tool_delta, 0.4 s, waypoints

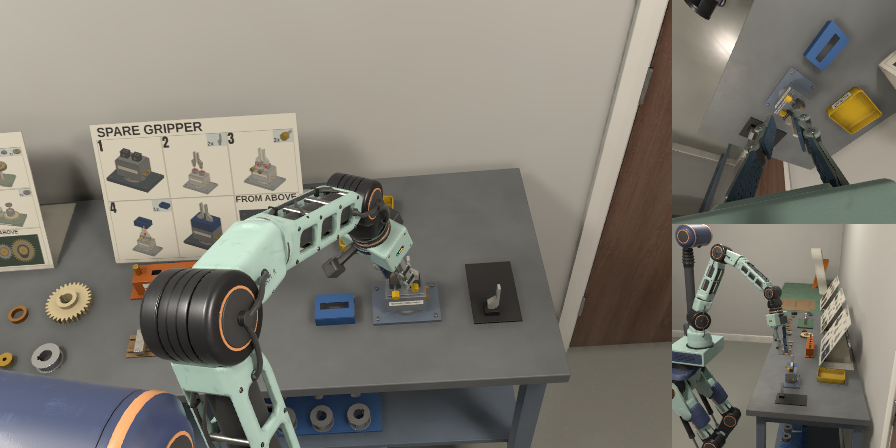R 3 976 723, 19 95 23, -77 0 63, 30. Camera 2002, -8 75 65, 99 10 0

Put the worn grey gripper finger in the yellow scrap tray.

R482510487516500550500
